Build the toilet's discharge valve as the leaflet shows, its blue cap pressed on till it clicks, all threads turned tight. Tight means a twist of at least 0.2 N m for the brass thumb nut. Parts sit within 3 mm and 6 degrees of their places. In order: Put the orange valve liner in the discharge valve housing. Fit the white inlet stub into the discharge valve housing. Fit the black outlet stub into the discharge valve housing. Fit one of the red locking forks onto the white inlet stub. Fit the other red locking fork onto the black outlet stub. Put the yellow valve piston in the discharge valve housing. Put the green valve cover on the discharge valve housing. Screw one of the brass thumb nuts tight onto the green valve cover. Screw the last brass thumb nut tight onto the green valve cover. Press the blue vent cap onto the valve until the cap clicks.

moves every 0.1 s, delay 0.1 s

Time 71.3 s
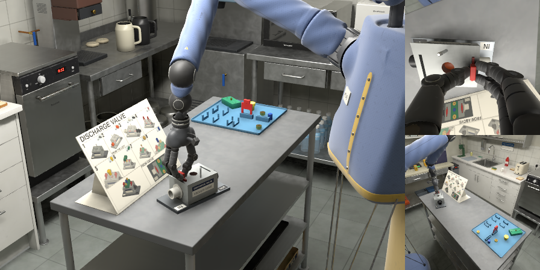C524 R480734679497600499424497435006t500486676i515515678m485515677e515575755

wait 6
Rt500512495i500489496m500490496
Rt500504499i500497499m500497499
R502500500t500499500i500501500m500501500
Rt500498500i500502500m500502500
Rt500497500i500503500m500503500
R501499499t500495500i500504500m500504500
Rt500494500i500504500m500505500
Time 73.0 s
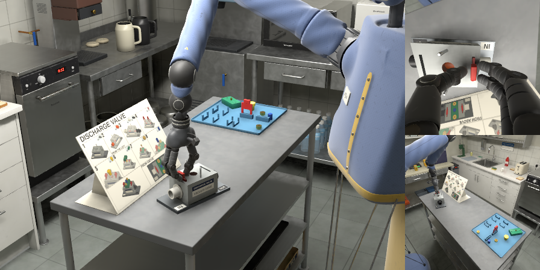C524 R480734679497600499424497435020t500478676i515521678m485521678e515575755

hold
hold
hold
hold
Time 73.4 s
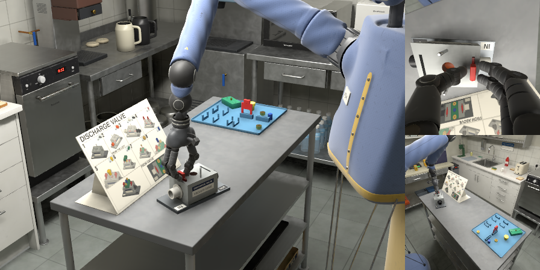C524 R480734679497600499424497435021t500477677i515521678m485521678e515575755

R501498498
hold
hold
R501499499
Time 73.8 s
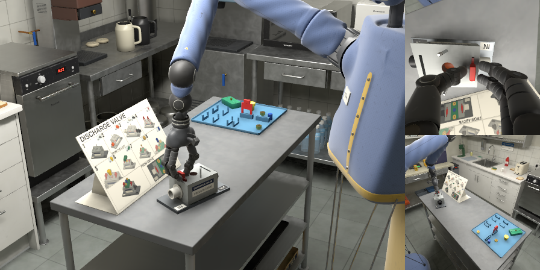C524 R480734679497600499424497435021t500477677i515521678m485521678e515575755

hold
hold
R502488501i500501500m500501500
R503476505
R507468516500499500500
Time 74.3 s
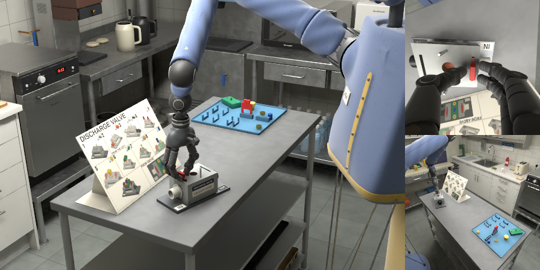C524 R480731680497600499424497435021t500477676i515521678m485521678e518572757

R512466527500498500500
R514467536500498500500
R516469541501497499500
R516475545501497499500
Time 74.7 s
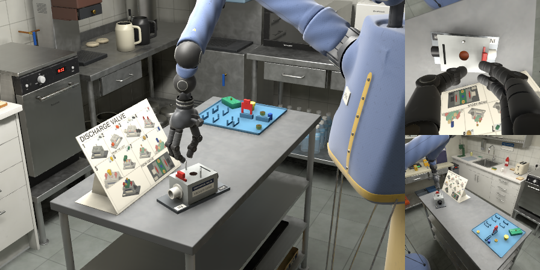C524 R485717692496600499426496433022t500477676i515522678m485521678e534565772

R516482547501497499500
R517489549501498499500e542512546
R518494550501498500500
R519500551501497500500
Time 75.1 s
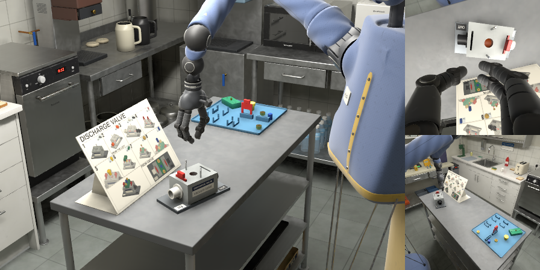C524 R493711713497600498428497430022t500477676i515522678m485521678e554569792

R518502551501497500500
R518504551501498499500
R517504550502498499500
R515504543502498500500
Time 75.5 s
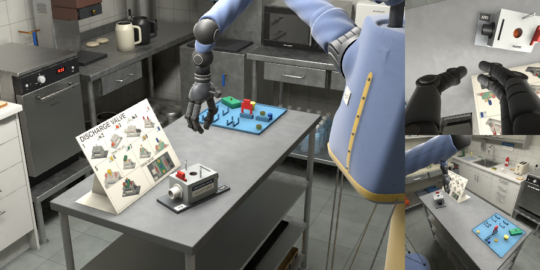C524 R501712735498600498431497427022t500477676i515522678m485521678e574581809

R513503535502498500500
R512502532
R510501529502499500500
R509501525501499500500e524520513
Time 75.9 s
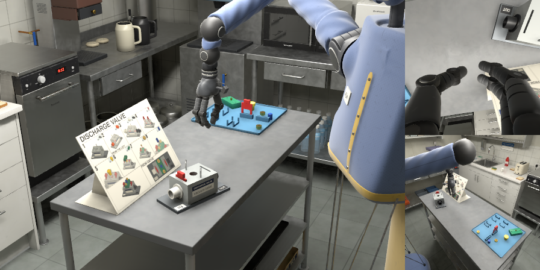C524 R507714751497600498433497426022t500477676i515522678m485521678e589594818

R509502522501499499500e518502506
R508501522501499499500e515486500
R509501525501498500500e517473496
R513502535501498500500e522459492
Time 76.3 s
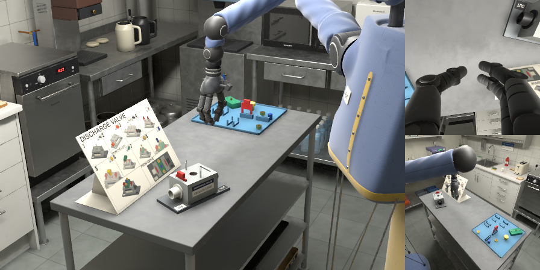C524 R510715761498600498435498424022t500477676i515522678m485521678e597589819

R516502544501498500500e525462492
R518503549501498500500e528473495
R518504550500498500500e526479496
R517504550500497500500
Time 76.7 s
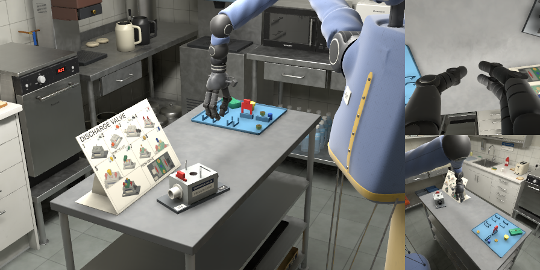C524 R517717780499600499437498422022t500477676i515522678m485522678e608575816

R517503551
R518504549501498500500
R518503550501497500500
R518503550501497500500
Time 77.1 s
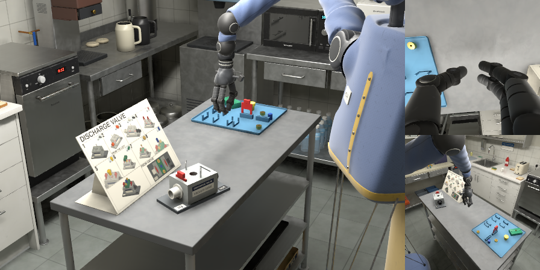C524 R524719800499600499440498420022t500477676i515522678m485522678e615570814

R518503550501498501500
R518504550501498501500
R518503550501497500500
R518503550
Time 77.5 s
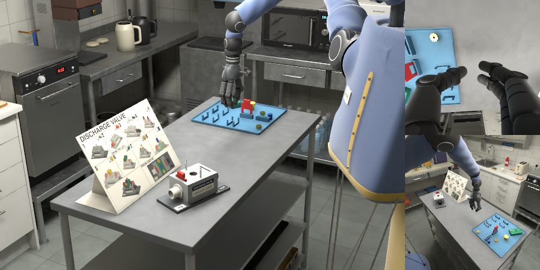C524 R534721824499600499443498418022t500477676i515522678m485522678e621565812

R517503551501498500500
R518503551501497500500
R518503550501497500500e494505502
R518503550501498500500e493507503
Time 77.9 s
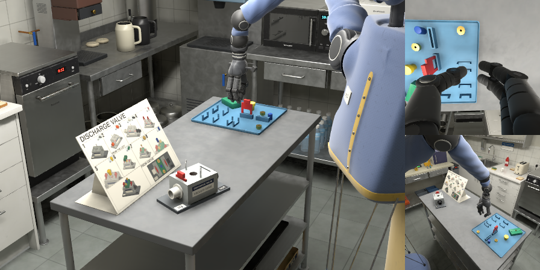C524 R542723847499600499447499415022t500477676i515522678m485522678e621565812

R518503549501498500500e493510505
R517504547501498500500
R516507542501498500500
R510512526
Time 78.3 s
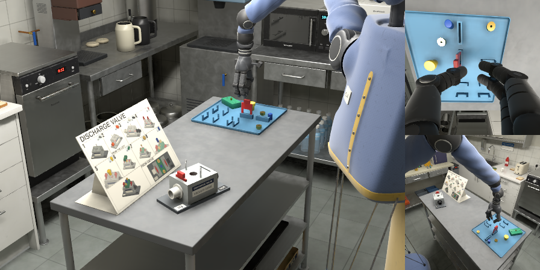C524 R549725868500600499449499414022t500477676i515522678m485522678e619569814

R505514512
R502509503
hold
hold
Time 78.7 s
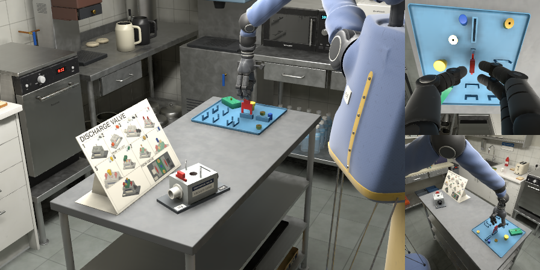C524 R551731874500600499450499413022t500477676i515522678m485522678e618572815

hold
hold
R501500499
R502506499500499501500
